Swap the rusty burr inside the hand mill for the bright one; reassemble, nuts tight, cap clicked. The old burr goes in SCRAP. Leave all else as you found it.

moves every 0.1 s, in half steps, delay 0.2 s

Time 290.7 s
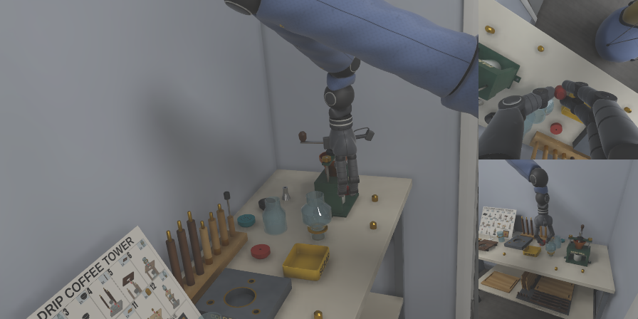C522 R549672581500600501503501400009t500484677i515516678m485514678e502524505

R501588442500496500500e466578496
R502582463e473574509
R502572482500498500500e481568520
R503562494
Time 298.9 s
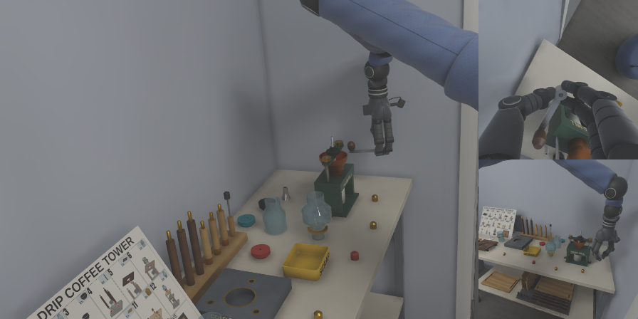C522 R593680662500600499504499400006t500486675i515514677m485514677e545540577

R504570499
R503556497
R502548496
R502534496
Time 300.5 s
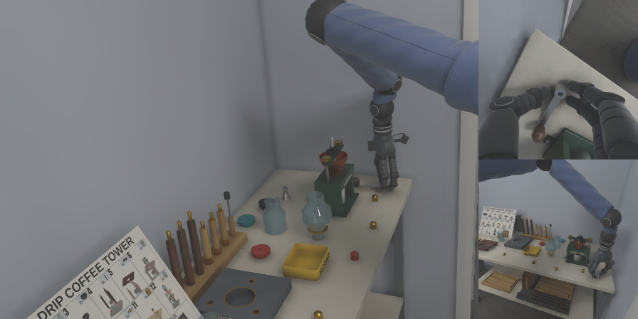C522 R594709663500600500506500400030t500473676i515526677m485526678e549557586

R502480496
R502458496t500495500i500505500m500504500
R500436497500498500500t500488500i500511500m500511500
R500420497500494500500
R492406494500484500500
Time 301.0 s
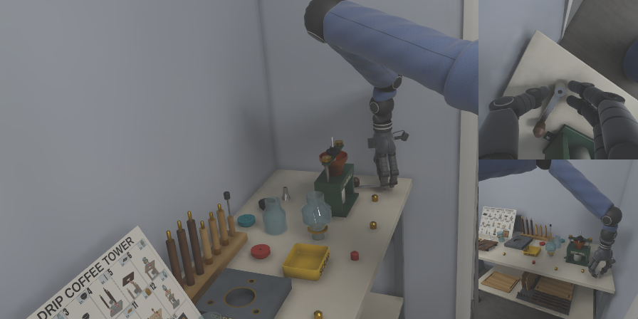C522 R594705662500600500506500400033t500472676i515527678m485527678e548555585

R485398492500474500500
R472394487500464500500e477458466
R461396481497456500500
R449402476497450500500
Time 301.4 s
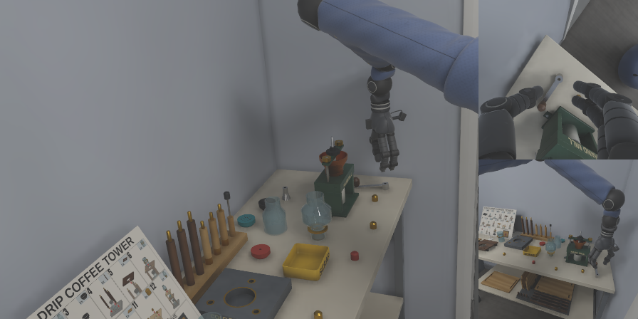C522 R592686662500600501517501401054t500461676i515537678m485537678e543545578

R443410473499448499500
R432416470499446501500
R426422467499446501500
R424430464499450501500
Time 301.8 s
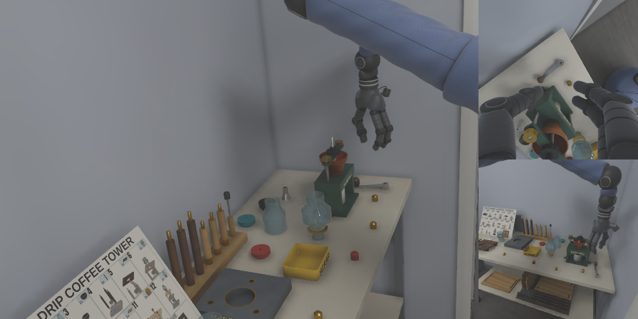C522 R582665657500600501550500414054t500461676i515537678m485538678e534537567

R420438462497452500500
R415448464497456500500
R418462464499464501500
R435488470499474501500e476500471
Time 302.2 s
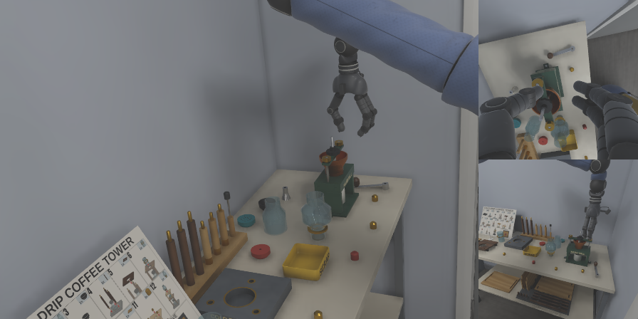C522 R565651650500600500579500439054t500461676i515537678m485538678e524532553

R456512478500484500500
R481536491
R496554496
R504558499
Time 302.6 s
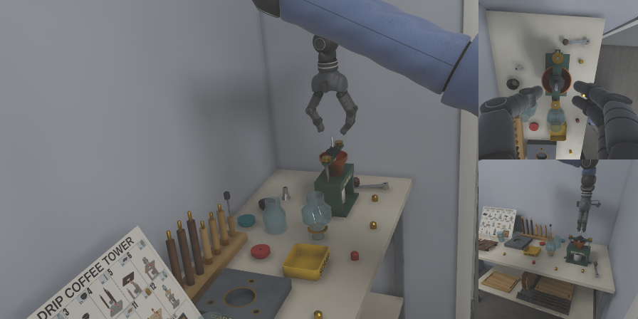C522 R551648644501600500590500456054t500461676i515537678m485538678e517531544

R503554497
R504540496
R502526496t500503500i500495500m500496500
R502512496t500504500
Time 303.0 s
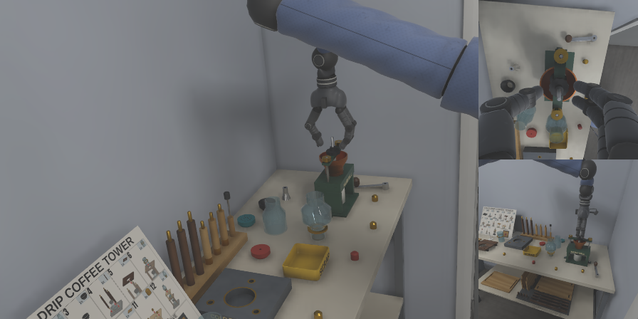C522 R550660644500600500590500457054t500461676i515537678m485538678e514539546

Rt500504500i500495500m500495500
Rt500504500i500495500m500496500
Rt500504500i500495500m500496500
Rt500504500i500495500m500496500
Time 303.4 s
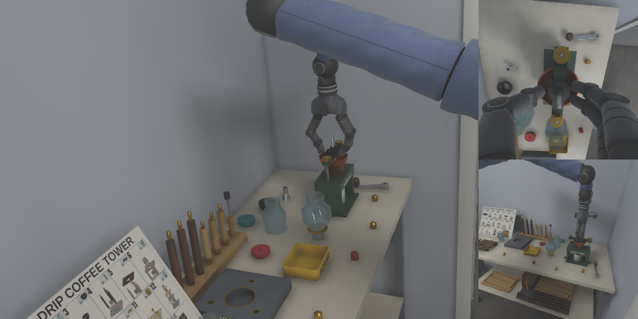C522 R550664643500600500590500457047t500464676i515533678m485534678e514541547

Rt500504500i500495500m500496500
Rt500501500i500499499m500496500
Rt500499500m500496500
Rm500496500
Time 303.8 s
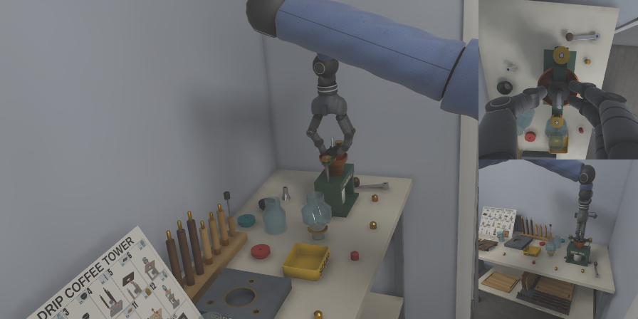C522 R550664643500600500590500457038t500468676i515528678m485529678e514541547

Rt500503500i500497500m500499500
Rt500506499i500495499m500497499
Rt500505499m500498499
Rt500505499m500497499
Ri500495499m500496499
Rt500505499
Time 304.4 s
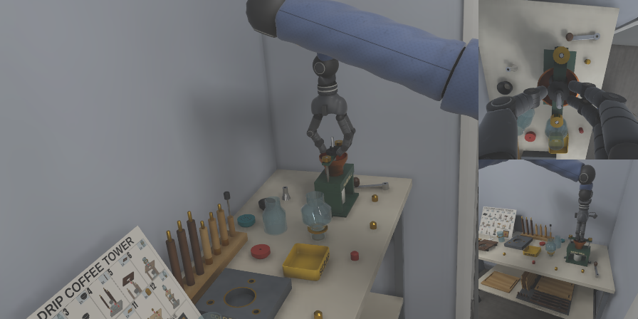C522 R550664643500600500590500457036t500469676i515528678m485527678e514541547

Ri500494499
R503494497t500506499
R501478499m500495499
R501458499
R500436497t500506498
R502424496t500507498i500493498m500494498
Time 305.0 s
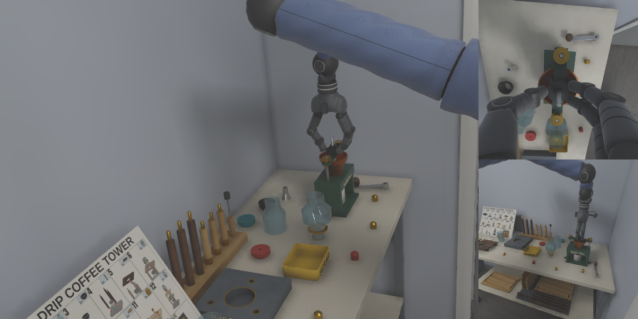C522 R550662644500600500590500457036t500469677i515528678m485527678e514540546

R506426492499498501500e520456495
R512442484499496501500e527446494
R532464460500492500500i500493498e519450485
R550488436500490500500m500495499e498476477
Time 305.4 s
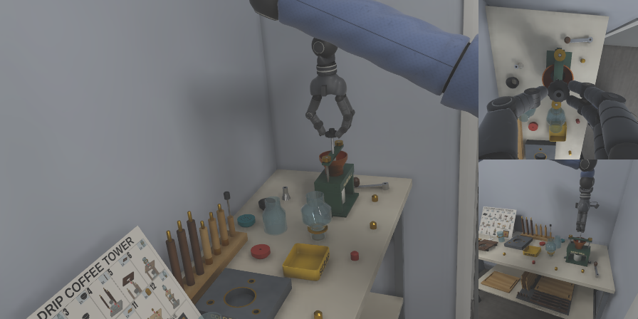C522 R551648643500600500591500458035t500469677i515527678m485527678e516532543

R559516422500486500500e480510481
R562542422499482499500e473536492
R555564433499480499500e473550503
R549578441499480499500e477560513
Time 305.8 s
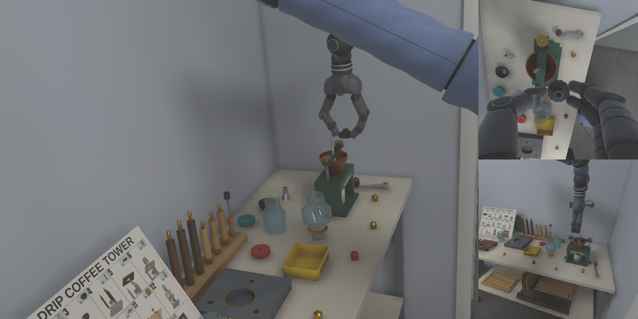C522 R561648630499600501594501466035t500469677i515527678m485527678e516525537

R542588451499478499500e481566520
R533594459500478500500
R525598469500480500500
R521600475500482500500
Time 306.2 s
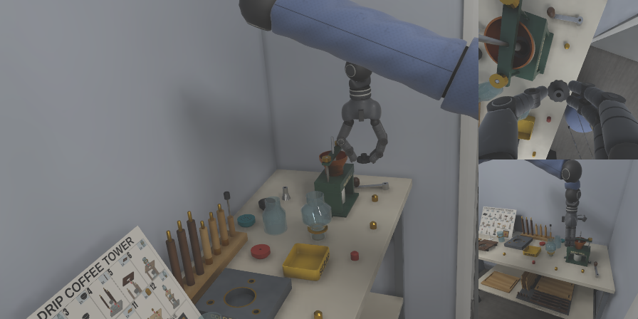C522 R570666618500600500598500481035t500469677i515527678m485527678e510536538

R515604481500484500500
R510600488500486500500
R506586495500490500500
R503570497e503552524
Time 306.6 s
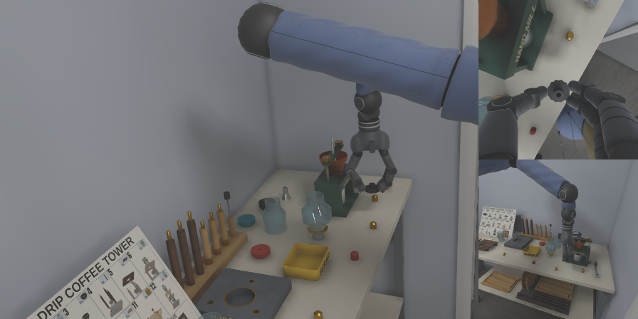C522 R574689614500600500600500494035t500469677i515527678m485527678e508552543

R502558496503498500500e503548519
R503550497e495562510
R501536499e495556507
R501524499500500500500t500505498i500494498m500497499e500536508
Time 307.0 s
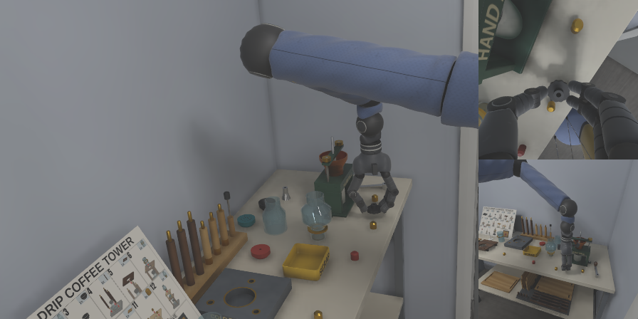C522 R574705613500600500600500498035t500469677i515527678m485527678e507564548

Rt500502500i500498500m500499500
R503500497t500499500i500501500m500501500
Rt500498500i500503500m500502500
Rt500497500i500504500m500504500
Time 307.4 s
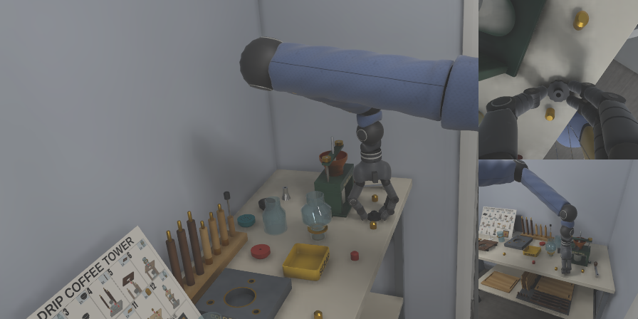C522 R574710613500600500600500498036t500468677i515527678m485527678e506571548

Rt500496500i500504500m500505500
Rt500494500i500508500m500508500
Rm500507500
hold
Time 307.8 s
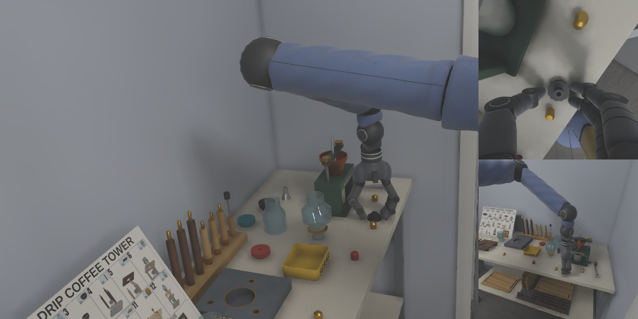C522 R574710613500600500600500498044t500465677i515532678m485531678e506571548

hold
hold
hold
R501480499
R501460499
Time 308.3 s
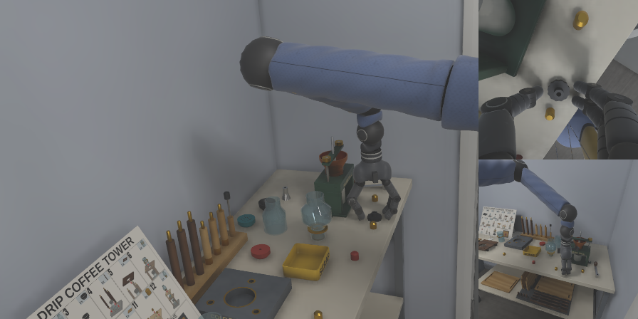C522 R574710613500600500600500498054t500461677i515538678m485537678e506571548

R500440497
R500426497500502500500t500505500i500496500m500496500
R500414500500514500500i500495500m500495500
R500406503500528500500t500505500i500495500m500495500
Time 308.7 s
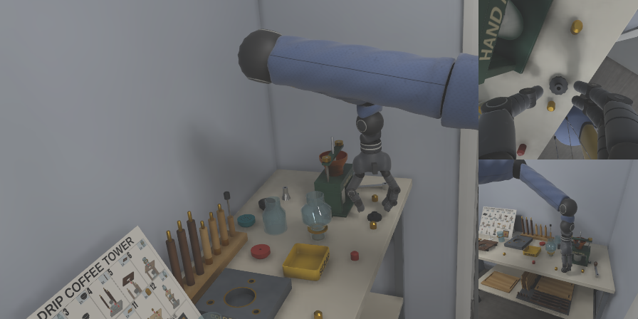C522 R574701613500600500600500498054t500461677i515538678m485537678e506566546

R497400508500540500500t500505500i500495500m500495500
R495396515500548500500t500505500i500495500m500495500e519422491
R490398525500556500500t500501500i500499500m500499500e526420495
R489402535500562500500t500504499i500497499m500497499e530426500
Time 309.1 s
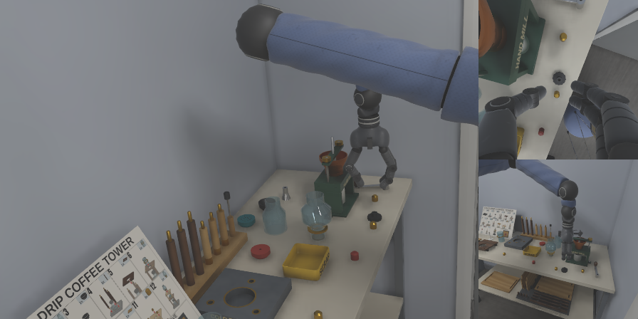C522 R573681615500600501597500475041t500467677i515532678m485531678e507552542

R484410547500566500500t500502500i500498500m500498500e535432506
R479416557500568500500t500503499
R474430570500566500500t500505499i500496500m500497500
R472442579500566500500t500500501i500499500m500499500
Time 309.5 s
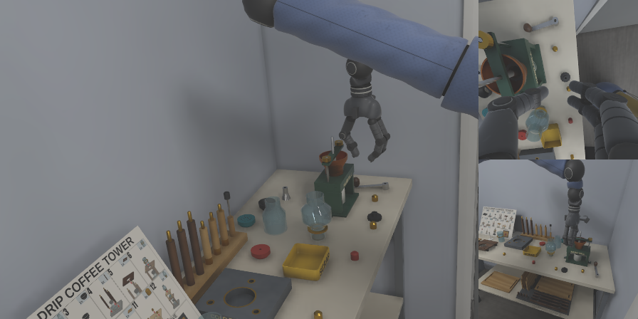C522 R570660624500600500575500434035t500471676i515529678m485528678e512535540

R469462588500564500500t500499501
R466480593503560500500m500501500
R466502593503554500500
R469518585503546500500
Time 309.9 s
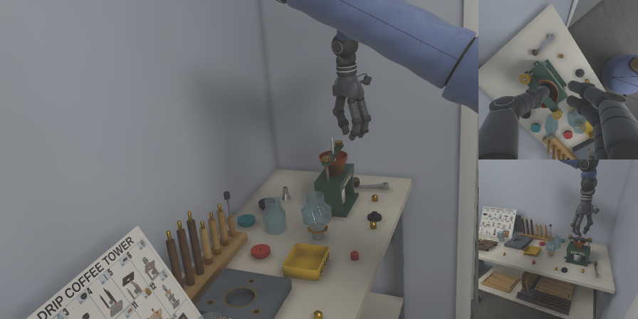C522 R564650642500600499536499407033t500472677i515527678m485527678e522524546

R479536560501532501500
R489546532503520503500
R498544510504510502500
R501536499
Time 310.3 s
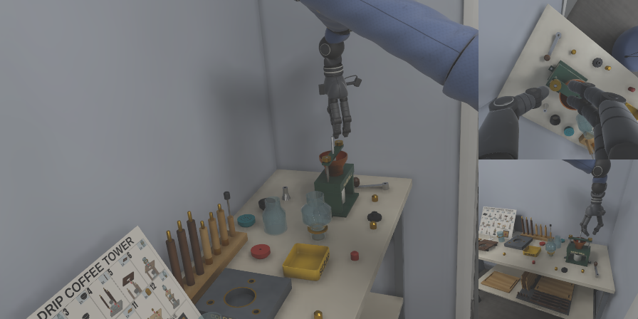C522 R558656658501600499507499400033t500471677i515527678m485528678e532525558

R502526496
R503516497
R503508497
hold
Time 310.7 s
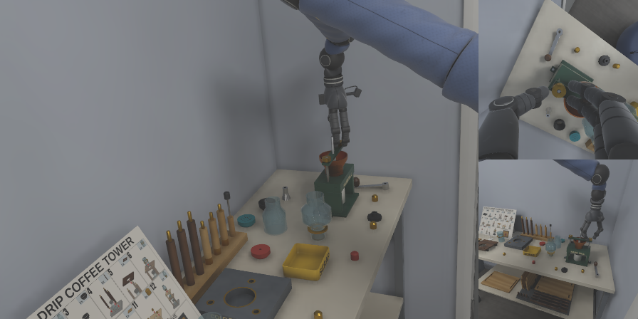C522 R557663659500600500504500400033t500471677i515527678m485527678e531530560

Rm500500501
hold
Rm500501501
Rm500501501
hold
R501496499m500502501
R501494499t500505500i500496500m500497501
R502494496t500506500m500496500
R502494496i500495500m500495500
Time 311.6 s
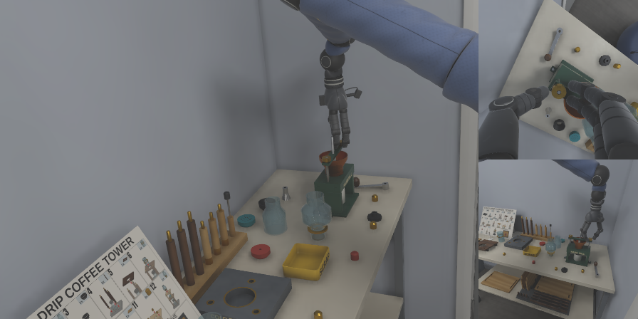C522 R557664659500600500505500400033t500471677i515527678m485527678e531531561

Rt500506500i500495500m500494500
Rt500501500i500495500m500495500
Ri500495500m500495500
Ri500501500m500494500
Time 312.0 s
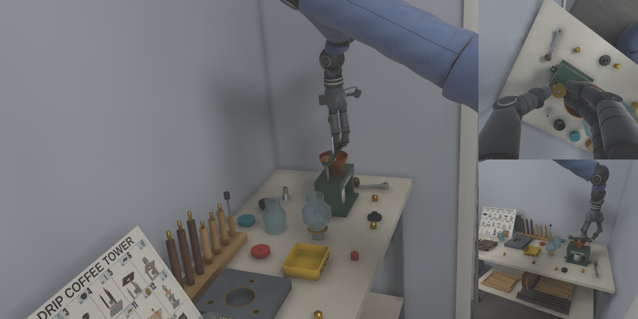C522 R557663659500600500504500400023t500477677i515522678m485523678e531531560

Rt500500499i500501500m500495500
Rm500494500
Rt500503499i500498499m500499499
Rt500506498i500496498m500497498
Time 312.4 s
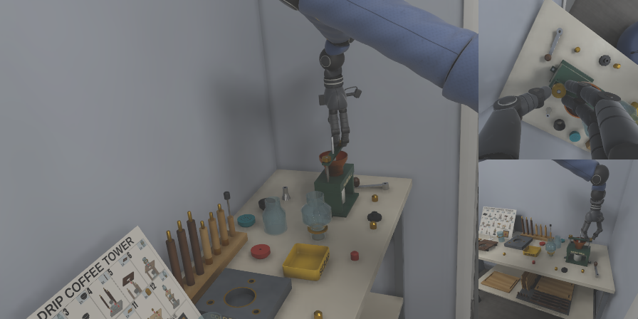C522 R557663659500600500504500400020t500476677i515521678m485517679e531531560

Rt500507498i500496499
R503496497500494500500i500496499m500496498
R503494497500464500500t500506498i500496499m500495498e499520511
R500494497500430500500t500507498i500495499
R500496497500408500500t500507498i500495499m500494498
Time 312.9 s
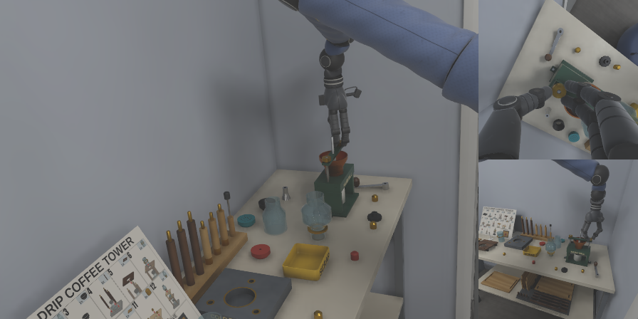C522 R557663659500600500509500400018t500478676i515520678m485516678e531531560

R500496497499398501500t500508498i500493498m500493498
R500494497499396501500t500509497i500492497m500492497
R502496496499394501500t500508497
R502496496500396500500i500491497e484552509
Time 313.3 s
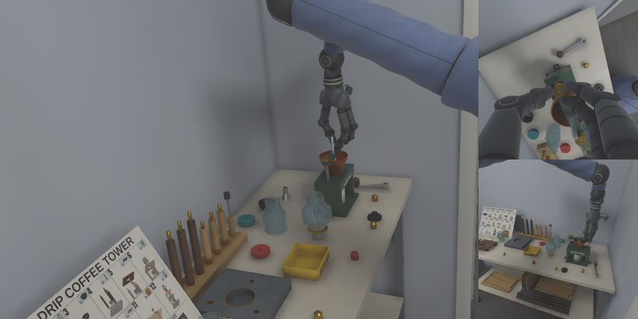C522 R557663658500600500570500429016t500480676i515520678m485516678e526539559

R501494499500398500500
R501494499500400500500
R501494499499400501500
R501494499499398501500e497540511
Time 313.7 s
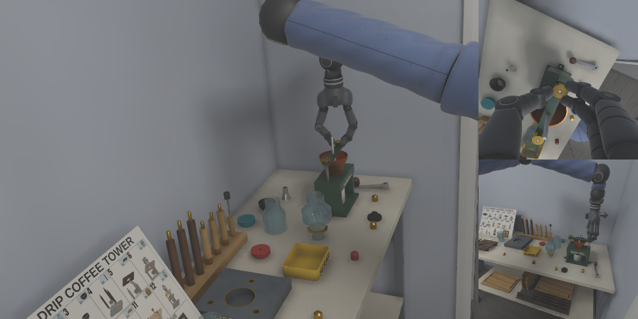C522 R557663658500600500600500497016t500480676i515520678m485516678e520548559

R501494499500398500500
R499494499500420500500t500504499i500495499m500495499e500526508
R499494499500460500500t500501500i500499500m500499500e509504513
R499494499499502501500t500499500i500502500m500501500e521470514
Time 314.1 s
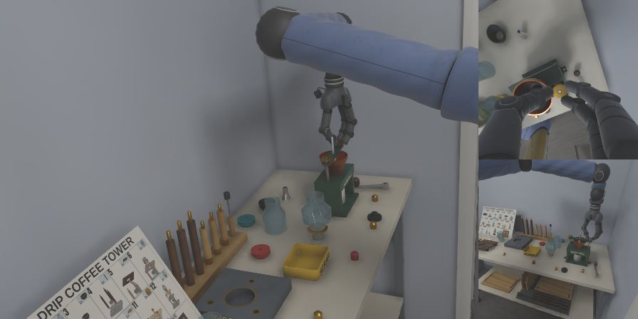C522 R557663658500600500576500564016t500480676i515520678m485516678e517557558

R497494500500538500500t500498500i500503500m500502500e525456512
R497492500501560501500t500496499i500504499m500503499
R499494499501576501500t500496500i500504500m500503499
R500496500500592500500t500498500
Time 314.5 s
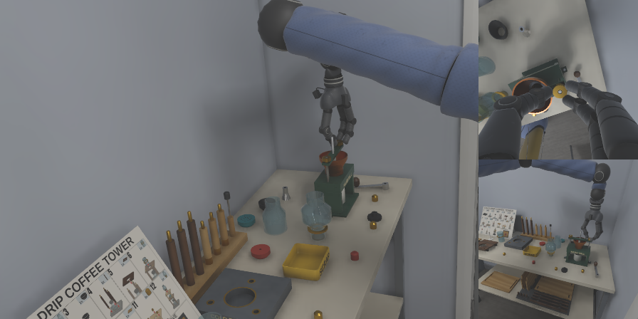C522 R557663658500600500581500558021t500478676i515522678m485520679e519552559

R501496499501602499500i500501500
R501498499501604499500m500500499
R501496499503604500500i500499500m500502500e531460513
R503498500503604500500t500499500m500503500
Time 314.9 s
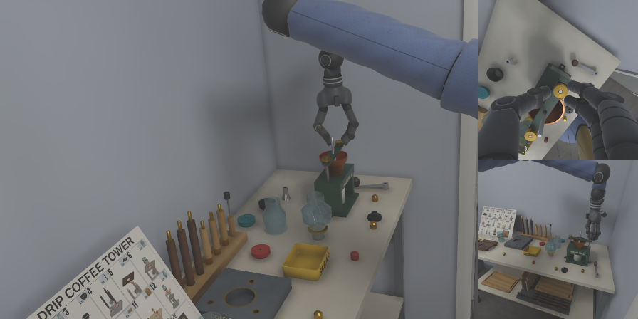C522 R556663658500600500600500494026t500475676i515525678m485522678e522544559

R504498499501604499500t500504500i500495500m500496500
R503498497500604500500
R501498499501606499500i500495500e542460516
R503498497501604499500t500499500i500499500m500496500
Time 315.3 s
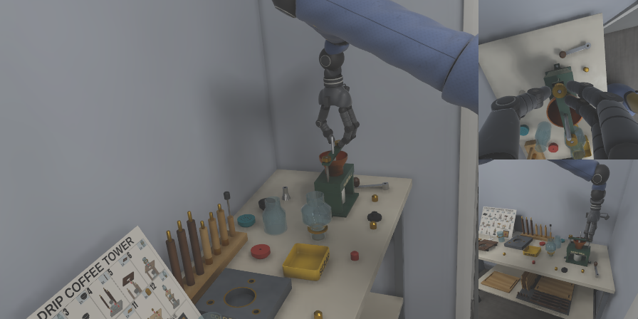C522 R557663659500600500567500426023t500477676i515523678m485522678e528534560

R504498496501584499500i500501500m500496500
R503498497501544499500i500501500m500496500
R501496499500498500500m500496500
R500496497500454500500t500502500i500498500m500499500
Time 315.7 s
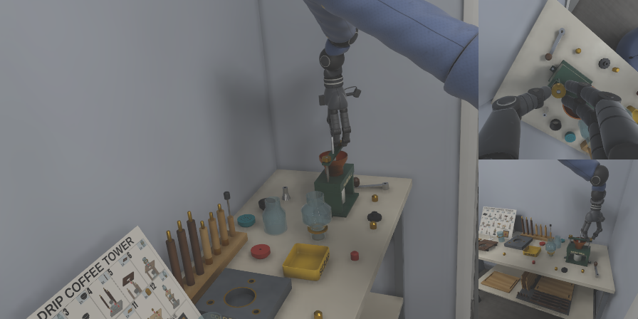C522 R557663659500600500507500400021t500476677i515521678m485517678e536525561

R500496497500424500500t500505499i500496499m500498499
R500496497500406500500t500508498i500494498m500496498
R500496497499398501500t500509496i500492497m500494497
R503494497499394501500t500507497e478552509
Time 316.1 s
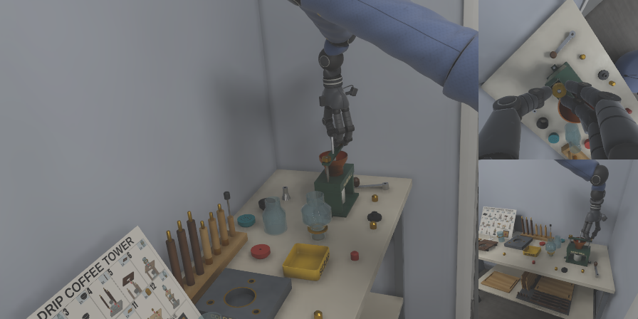C522 R557663659501600500543500410018t500478676i515521678m485515678e532528560

R503494497499394501500t500508497i500490497m500493497
R501494499499394501500m500493498
R501494499499396501500
R501494499500398503500t500507498
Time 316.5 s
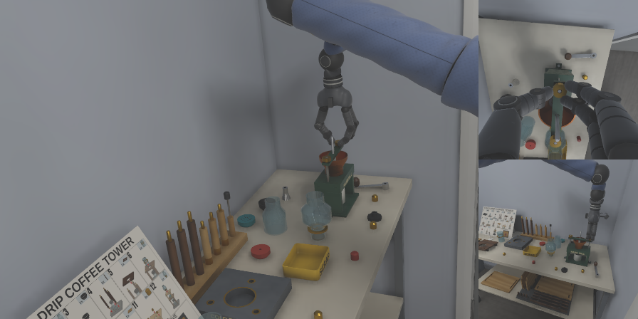C522 R557663658500600500594500466016t500480676i515521678m485515677e526538559

R501494499501398501500e488544508
R500494500500398500500
R500494500499402501500t500506498i500492498m500494498
R500494500499434501500t500502499i500497499m500497499e504522513
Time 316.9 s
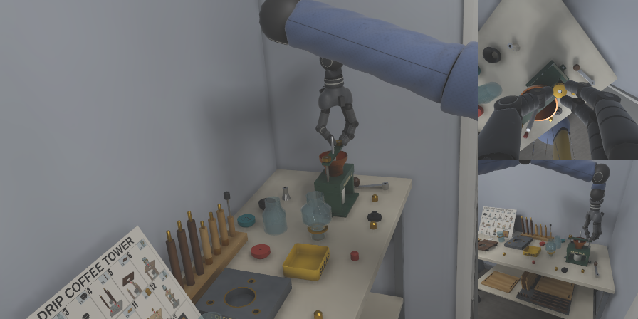C522 R557663657500600500592500540016t500480676i515521678m485515678e520548558

R497494500500478500500t500499500i500501500m500501500e512490510
R497492500501520501500t500498500i500502500m500502500e524462511
R496492498501548501500t500497500i500503500m500503500e526458511
R499494499501566501500t500496500i500504500m500502499e525466512
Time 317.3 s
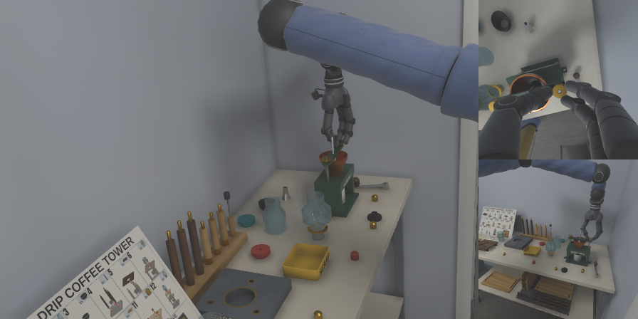C522 R557663658501600500571500570018t500478676i515521678m485517678e519552559

R499496499500584500500t500498500m500501499
R500496500500600500500
R500496500503606500500i500500499m500499499
R501496499503606500500e535456511
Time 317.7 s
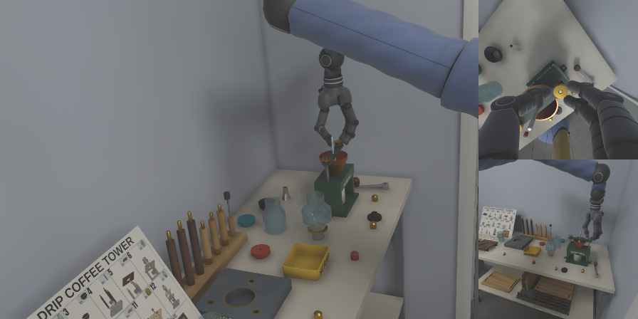C522 R557663658500600499597500524026t500475676i515525678m485521678e523542559

R501496499501604499500m500499499
R503496500501604499500t500502501i500498501m500497500
R503498500501606499500t500504501i500497501m500496501
R503500497501610499500t500504500i500496500
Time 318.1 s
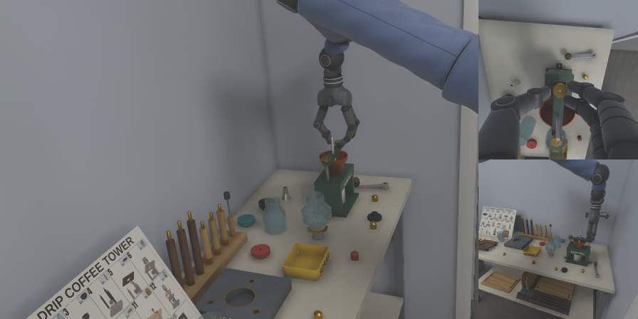C522 R557663658500600500586500448025t500475676i515525677m485520677e530532560

R503500497503608500500t500506500i500494500m500495500e550460519
R504498496503598500500t500502499i500498499m500499499
R504496496500560500500t500506498i500497499m500497498
R503496497500516500500t500510496i500495498m500495498
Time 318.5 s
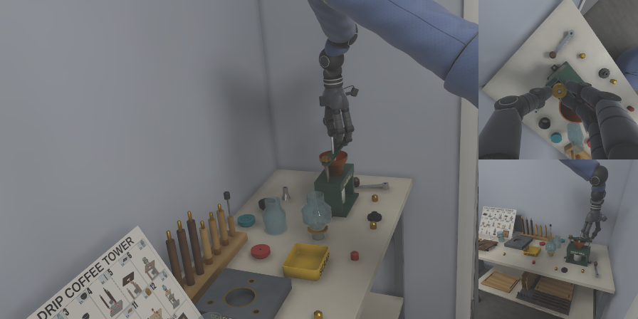C522 R557663659500600500523500403018t500478677i515521678m485517678e538522562

R500496497500470500500t500512495i500495498
R502496496500434500500i500494498m500495498
R502494496500408500500t500511496
R502494496500394500500
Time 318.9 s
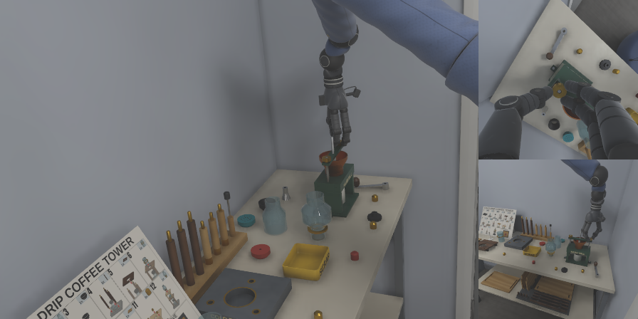C522 R557663659500600500521500402016t500479676i515520678m485515677e541520562

R502494496500390500500i500493498
R502494496500392500500e470556506
R503494497499394501500
R503494497499394501500
